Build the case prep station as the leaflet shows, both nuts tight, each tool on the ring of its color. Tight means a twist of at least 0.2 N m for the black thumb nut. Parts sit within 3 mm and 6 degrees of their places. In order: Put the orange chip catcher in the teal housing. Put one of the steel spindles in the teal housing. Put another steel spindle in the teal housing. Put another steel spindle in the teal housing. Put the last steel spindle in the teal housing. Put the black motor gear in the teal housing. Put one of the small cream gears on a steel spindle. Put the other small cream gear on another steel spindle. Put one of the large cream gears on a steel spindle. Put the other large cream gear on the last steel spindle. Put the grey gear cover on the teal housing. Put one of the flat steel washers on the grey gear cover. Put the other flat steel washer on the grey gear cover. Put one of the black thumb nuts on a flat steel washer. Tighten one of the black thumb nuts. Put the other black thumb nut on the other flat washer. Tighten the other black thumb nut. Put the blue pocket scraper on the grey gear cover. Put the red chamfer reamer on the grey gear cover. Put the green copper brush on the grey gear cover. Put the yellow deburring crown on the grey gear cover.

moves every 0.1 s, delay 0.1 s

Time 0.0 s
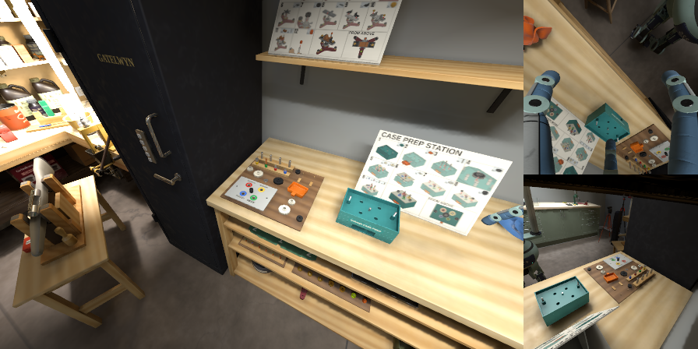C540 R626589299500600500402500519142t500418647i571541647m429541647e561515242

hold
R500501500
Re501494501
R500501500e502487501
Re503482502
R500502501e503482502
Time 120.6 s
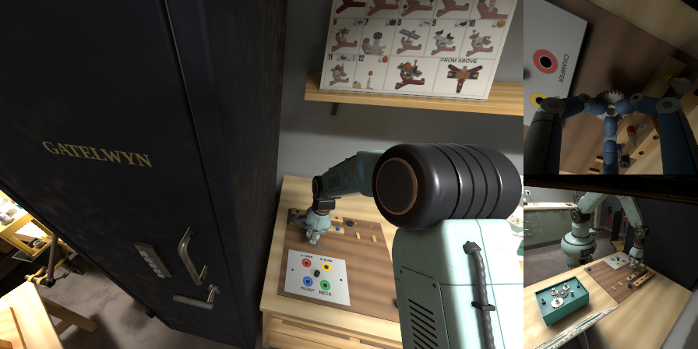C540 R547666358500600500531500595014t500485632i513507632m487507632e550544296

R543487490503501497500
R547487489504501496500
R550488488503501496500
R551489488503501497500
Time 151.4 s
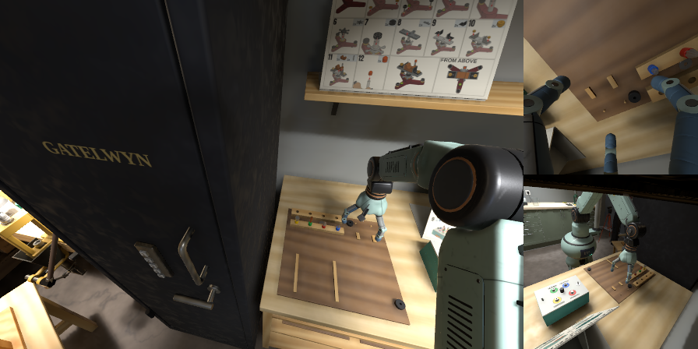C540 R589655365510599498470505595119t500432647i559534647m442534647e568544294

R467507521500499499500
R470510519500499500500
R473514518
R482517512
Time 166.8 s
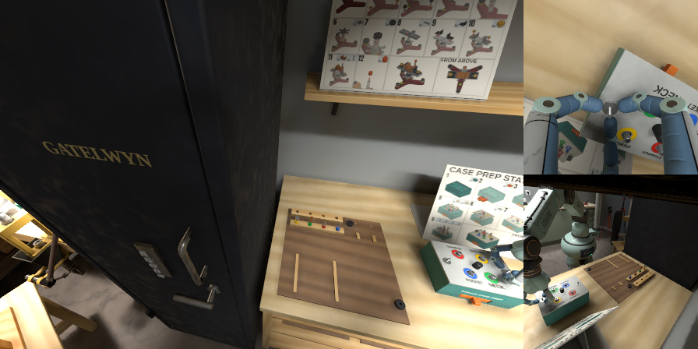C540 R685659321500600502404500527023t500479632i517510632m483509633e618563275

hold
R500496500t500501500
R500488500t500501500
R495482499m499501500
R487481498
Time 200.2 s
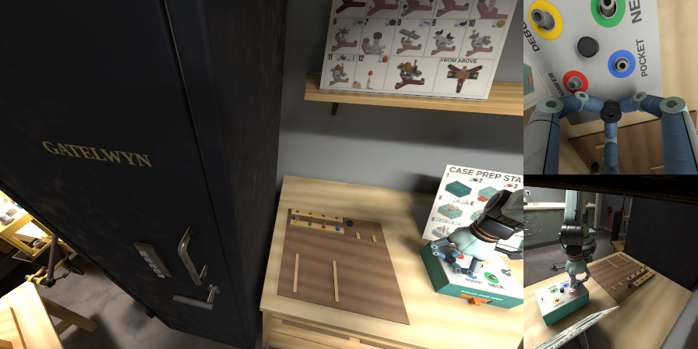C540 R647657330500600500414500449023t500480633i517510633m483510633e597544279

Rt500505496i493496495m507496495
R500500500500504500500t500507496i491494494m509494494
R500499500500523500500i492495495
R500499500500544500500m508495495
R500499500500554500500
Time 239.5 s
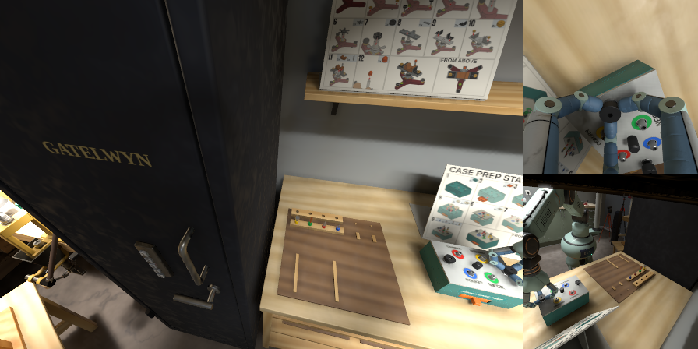C540 R685656321500600500406500467022t500480633i516509633m483509633e618563275

Rt500505497i495497496m507496496
R500499500500513499500t500504498
R500499500500535499500
R500499500500550500500
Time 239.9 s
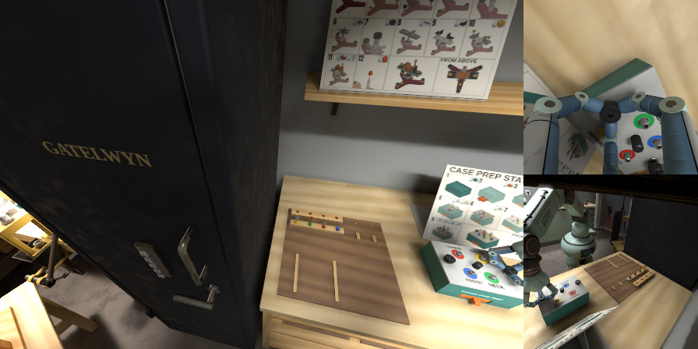C540 R685657321500600500402500482021t500481632i516509632m484509632e618563275

R500500499500554500500
R500500499500555500500t500505497i493497496m507495495
R500499499500555500500i493496496m508495495
R500500499500556500500t500506496i492496495m508494494
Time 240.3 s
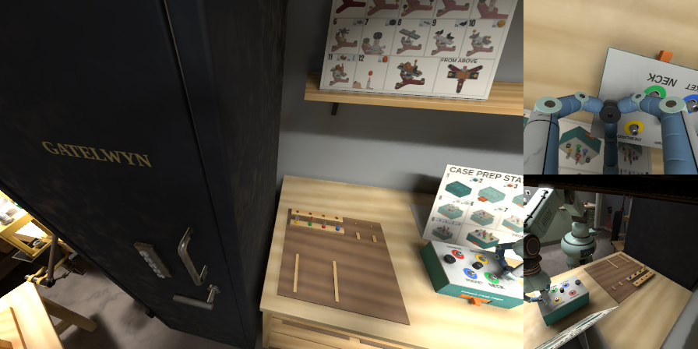C540 R685657321500600500418500558021t500481632i516509632m484509632e618563275

R500500499500555500500t500506497
R500499499500555500500
R500499499500556500500m508494495
R499499499500555500500
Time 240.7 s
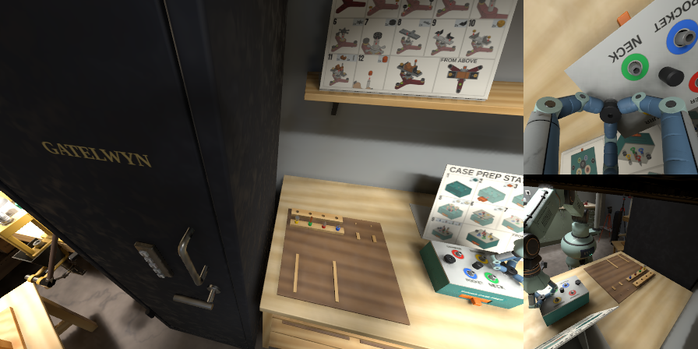C540 R686657321500600500488500599020t500481632i516509632m484509632e618563275

R499499499500555500500
R499500499501555500500
R499500499501555500500
R499499499500556500500
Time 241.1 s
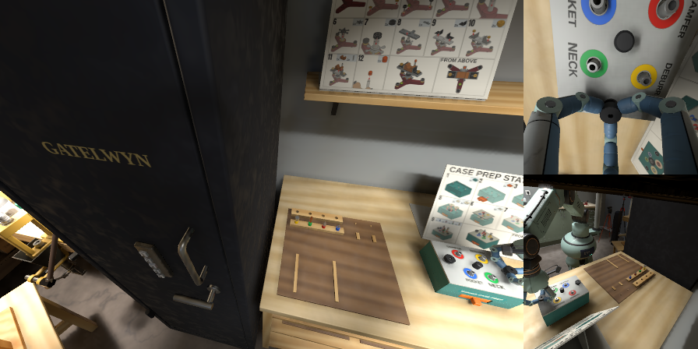C540 R686657321500600500565500576020t500482632i516509632m484509632e618563275

R499499500500555500500
R499500500500556500500
R499499500500556500500
R499499500500556500500
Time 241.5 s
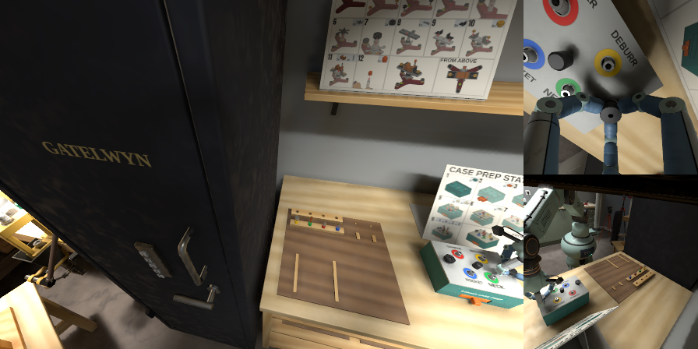C540 R686657321500600500600500493020t500482632i516509632m484509632e618563275

R499500500500555500500
R499499500500555499500
R500499500500555499500
R500500500500556500500
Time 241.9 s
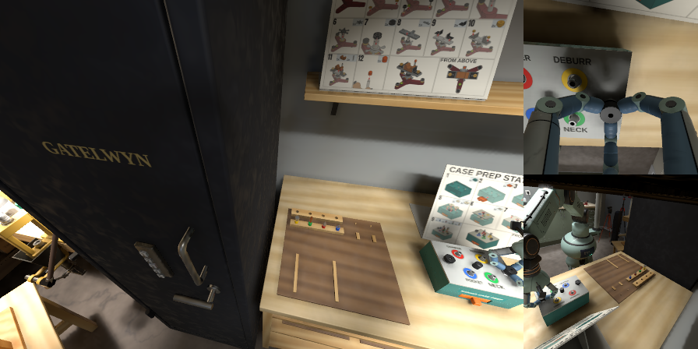C540 R686657321500600500570500429020t500482632i516509632m484509632e618563275

R500500500500555500500
R500499500500556500500
R500499500500555499500
R500500500500555499500
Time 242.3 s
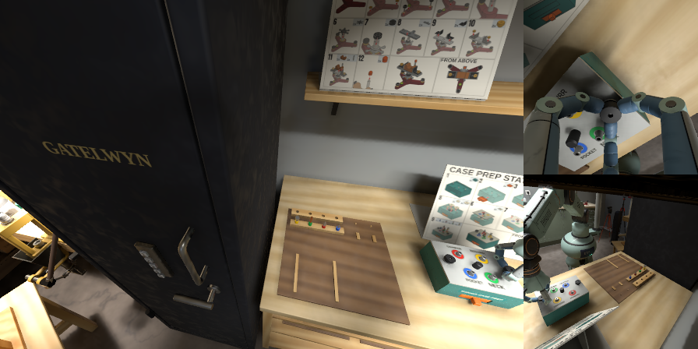C540 R686657321500600500485500401020t500481632i516509632m484509632e618563275

R500500500500555500500
R500499500500543500500
R500499500500521500500
hold
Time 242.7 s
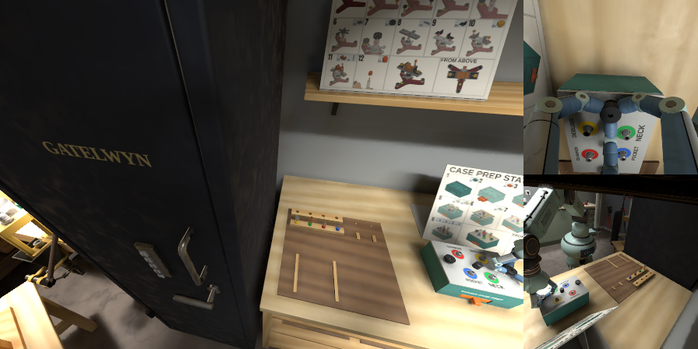C540 R685657321500600500433500426020t500481632i516509632m484509632e618563275

Rt500504497i494495496m506494495
Rt500503498i495496497m505495496
hold
Rt500503499i496498498m504497498
Rt500501499i499499499m502499499
Rt500499500i501501500m499501500
R500500500t500497500i503501500m497501500
Ri502501500
hold
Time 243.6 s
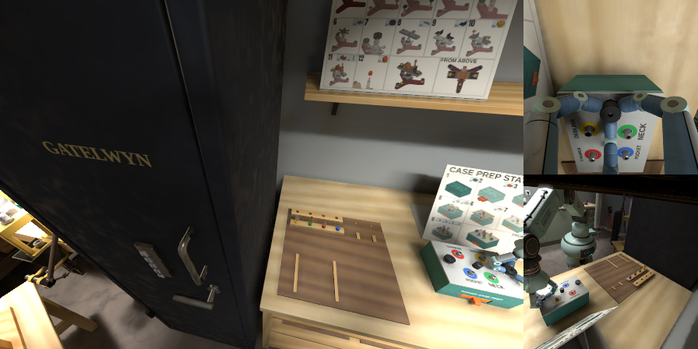C540 R686657321500600500432500427026t500478632i518510632m481510633e618563275

Ri501501500m499501500
Ri501501500
R500500500500497500500t500499500
R500500500500477500500i501501500
R500500500500456500500m500501500
R500500500500447500500
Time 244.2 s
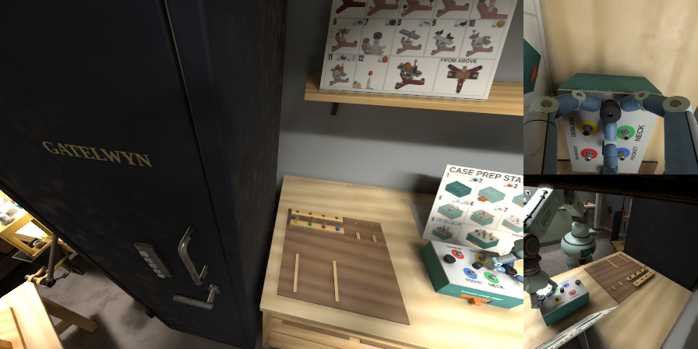C540 R686657321500600500443500418029t500477632i520511632m480511633e618563275

R500500500500445500500
R500500500500445500500
R500500500500445500500
R500500500500445500500
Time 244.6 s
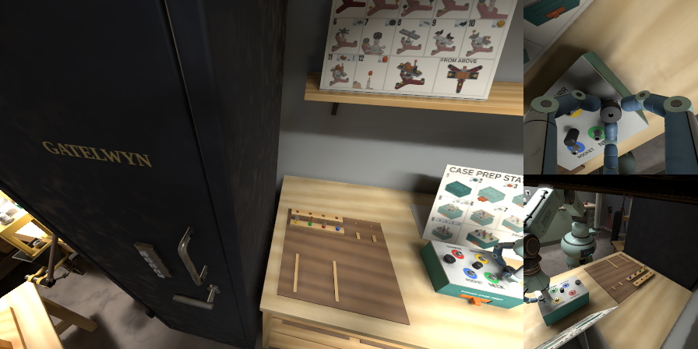C540 R686657321500600500520500402029t500477632i520511632m480512633e618563275

R500500500500445500500
R500500500500444500500
R500500500500444500500
R500500500500445501500
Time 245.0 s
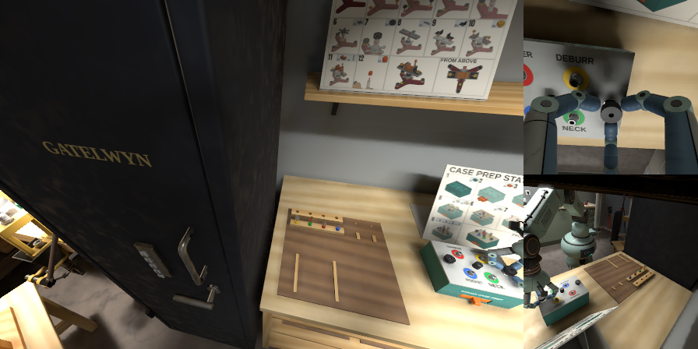C540 R685657321500600500586500449030t500477632i520511632m480512633e618563275

R500500500500445501500
R500500500500445500500
R500500500500445500500
R500500500500445500500
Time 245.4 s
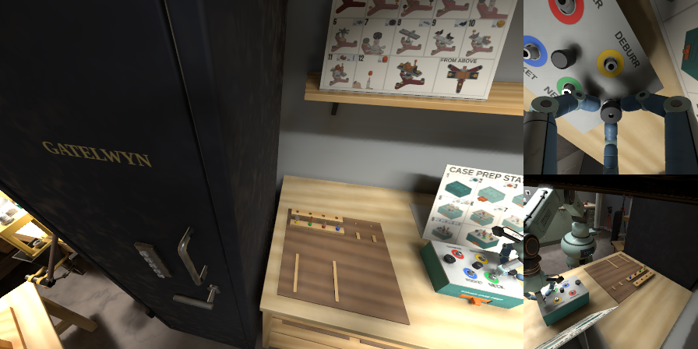C540 R685657321500600500596500528030t500477632i520511632m480512633e618563275

R500500500500445500500
R500500500500444500500
R500500500500445500500
R500500500500445500500
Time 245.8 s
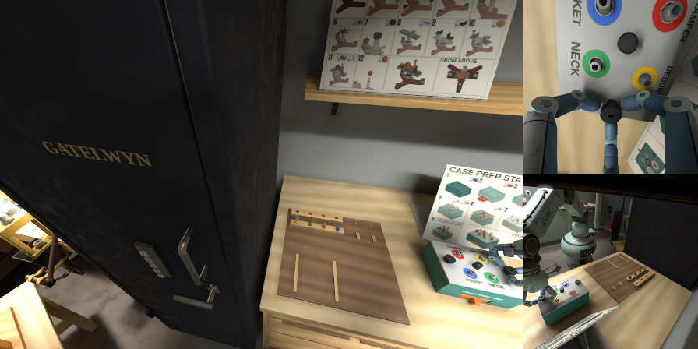C540 R685657321500600500535500594030t500477632i520511632m480512633e618563275

R500500500499444500500
R500500500499445500500
R500500500500445500500
R500500500500445500500
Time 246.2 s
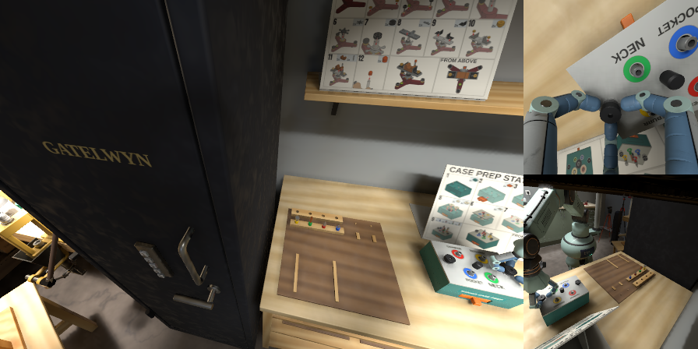C540 R686657321500600500463500593030t500477632i520511632m480512633e618563275

R500500500500445500500
R500500500500445500500
R500500500500445500500
R500500500500445500500
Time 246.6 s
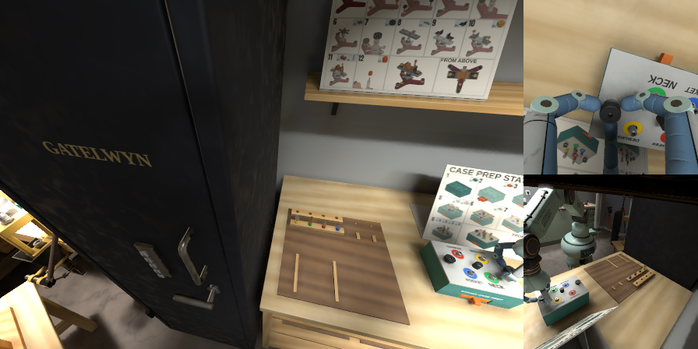C540 R686657321500600500407500536030t500477632i520511632m480512633e618563275

R500500500500448500500
R500500500500468500500
R500500500500488500500
hold
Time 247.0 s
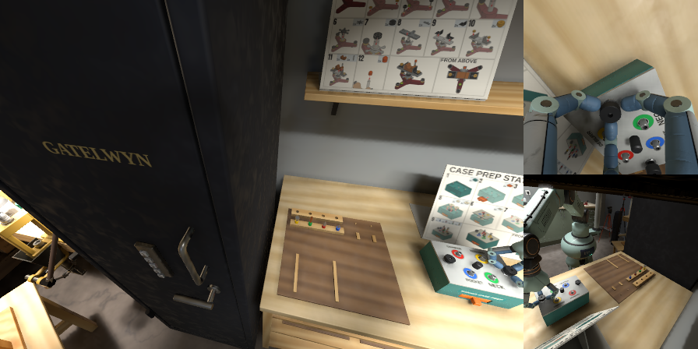C540 R686657321500600500405500469030t500477632i520511632m480512633e618563275

hold
Rt500505500i496498500m505497500
hold
Rt500505500i496498500
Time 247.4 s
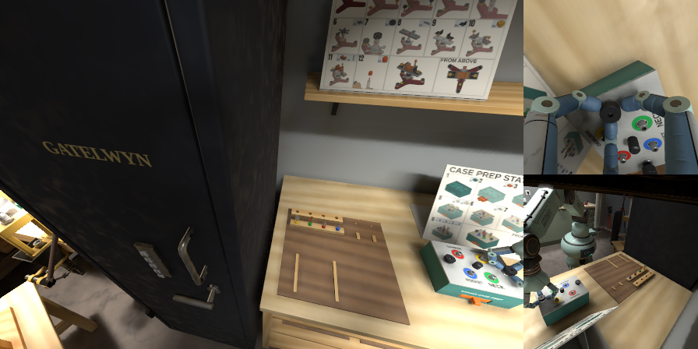C540 R686657321500600500406500467026t500479632i519511633m482511633e618563275

Rt500499500i498499500
Rt500501499i497498498m504498497
Rt500504497i493496496m507496495
R500500500500504500500t500507496i491495494m509494493
R500500500500523500500
R500500500500544500500
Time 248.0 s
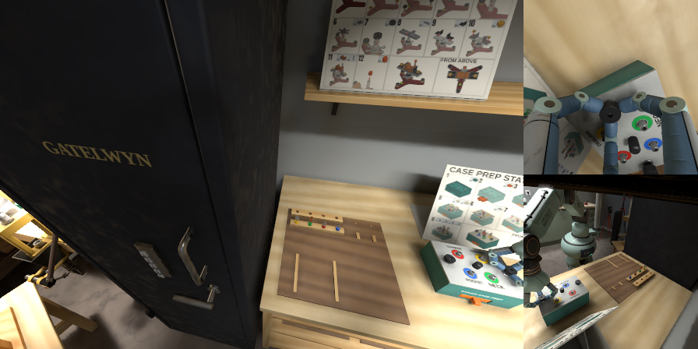C540 R685657321500600500405500469021t500481632i516509632m485509632e618563275

R500499500500553500500m508495495
R500499500500555500500
R500499500500556500500
R500499499500555500500
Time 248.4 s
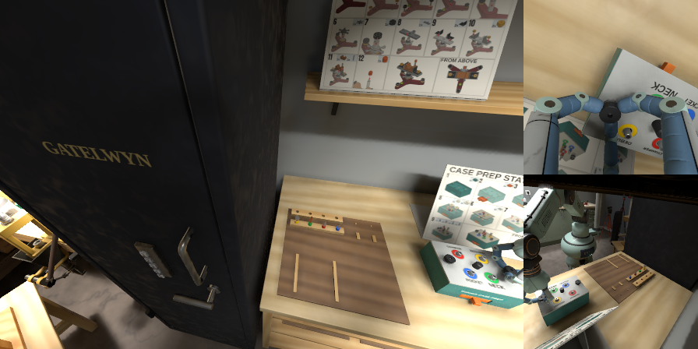C540 R685657321500600500408500540020t500481632i516509632m485509632e618563275

R500500499500555500500
R500500499500555500500
R500499499500555500500
R500499499500556500500
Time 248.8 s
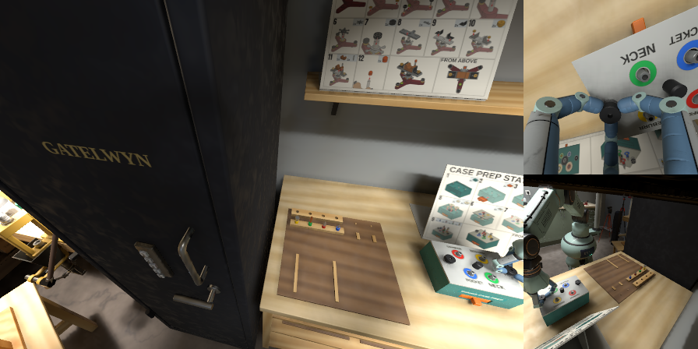C540 R686657321500600500467500595020t500481632i516509632m485510632e618563275

R500500499500555500500
R500499499500555500500
R499499499500556500500
R499500499500555499500t500505497m507493495
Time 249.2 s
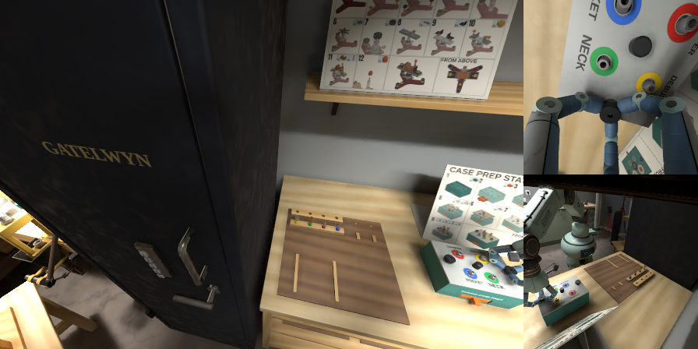C540 R686657321500600500557500582020t500481632i516509632m485510632e618564275

R499499499500555499500
R499499499500555500500
R499500499501556500500
R499500499501555500500
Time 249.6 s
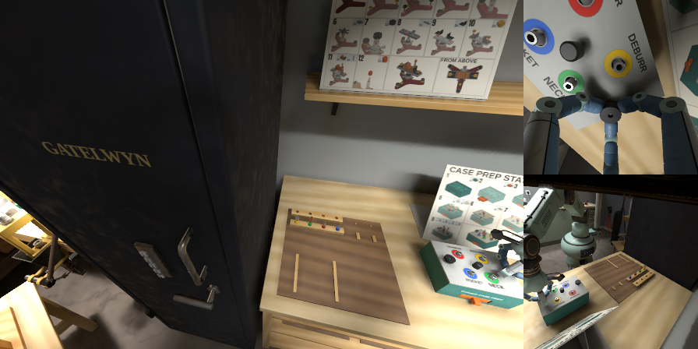C540 R686657321500600500597500524020t500481632i516509632m485509632e618564275

R499499500500556500500
R499499500500555500500
R499500500500555500500
R499499500500556500500
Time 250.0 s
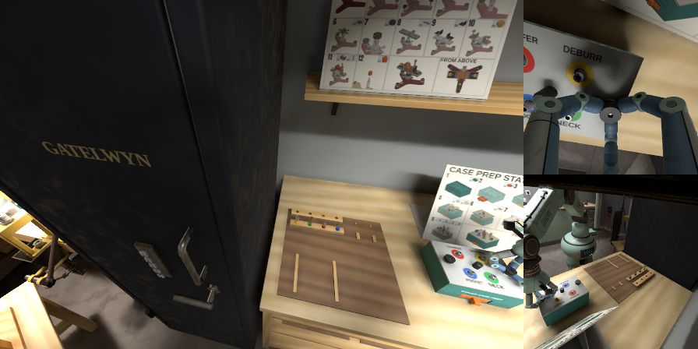C540 R686657321500600500584500445020t500481632i516509632m485509632e618563275

R499499500500556500500
R499500500500555499500
R499499500500555499500
R500499500500555500500
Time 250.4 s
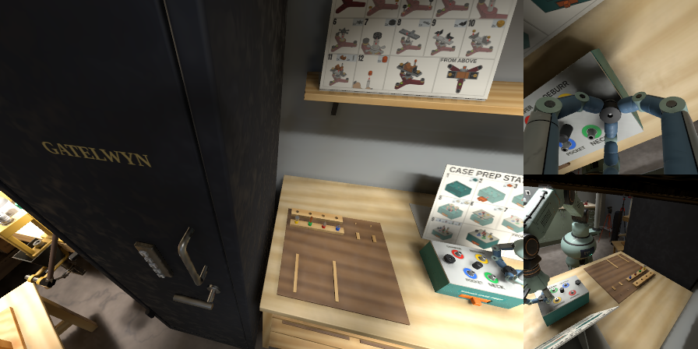C540 R686657321500600500515500401020t500481632i516509632m485509632e618563275

R500500500500555500500
R500499500500552500500
R500499500500533500500
hold
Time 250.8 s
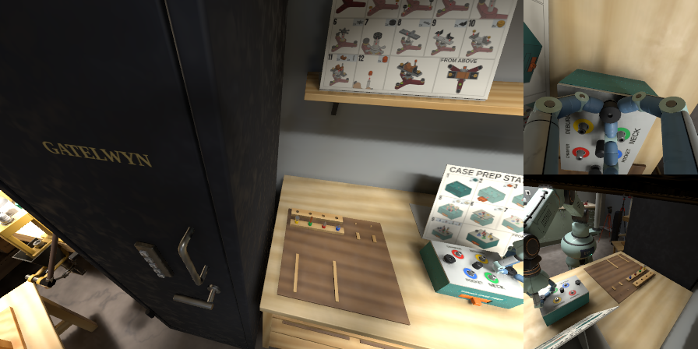C540 R686657321500600500439500420020t500481632i516509632m485509632e618563275

hold
R500499500500500500500
hold
Rt500504498i494497496m506495496
Rt500501499i498499499m502498499
Rt500499500i501500500m499500500
Rt500497500i503502500m497502500
R500500500t500497500
hold
